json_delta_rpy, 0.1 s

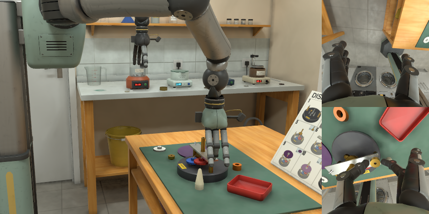R 496 -285 950, 0 0 -100, -20 -98 0, 27, tips 0 -24 144, 23 86 142, 0 21 145, -23 87 141. L 440 429 1165, 0 0 -100, 0 -100 0, 126, tips 0 76 145, 23 -74 147, 0 -74 147, -23 -74 147. Base. Camera 59 -1200 1320, 28 94 -22, 96 -28 1

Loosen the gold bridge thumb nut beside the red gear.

{"right": {"position": {"x": 0.0, "y": 0.3, "z": -0.4}, "rotation": {"roll": 0.1, "pitch": 0.0, "yaw": -12.9}, "grip": 0.24, "thumb": {"thumb_x": 0.0, "thumb_y": -1.1, "thumb_z": 1.2}, "index": {"index_x": 0.0, "index_y": 1.2, "index_z": -1.1}, "middle": {"middle_x": 0.0, "middle_y": 1.0, "middle_z": 0.1}, "ring": {"ring_x": 0.0, "ring_y": 4.0, "ring_z": -3.0}}}
